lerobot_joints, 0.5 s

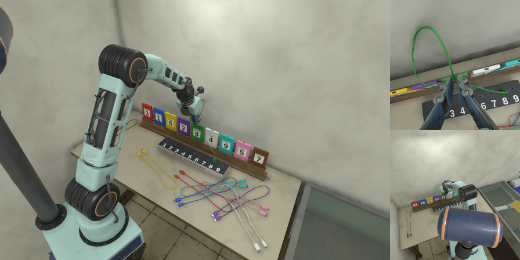R joints -13 26 5 102 -9 27 11, 615 163 193, 43 9 -90, 22 -97 1, 11. Torso joints 346. Base. Camera -60 -457 865, 57 53 -62, 70 -72 3
{"j1.pos": -12.7, "j2.pos": 25.9, "j3.pos": 4.7, "j4.pos": 101.8, "j5.pos": -9.1, "j6.pos": 26.7, "j7.pos": 10.7, "grip.pos": 8, "t1.pos": 345.8, "forward.pos": 0.0, "left.pos": 0.0, "turn_left.pos": 0.0}

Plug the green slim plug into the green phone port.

{"j1.pos": -12.3, "j2.pos": 25.7, "j3.pos": 5.2, "j4.pos": 100.7, "j5.pos": -8.5, "j6.pos": 28.5, "j7.pos": 10.1, "grip.pos": 0, "t1.pos": 345.8, "forward.pos": 0.0, "left.pos": 0.0, "turn_left.pos": 0.0}
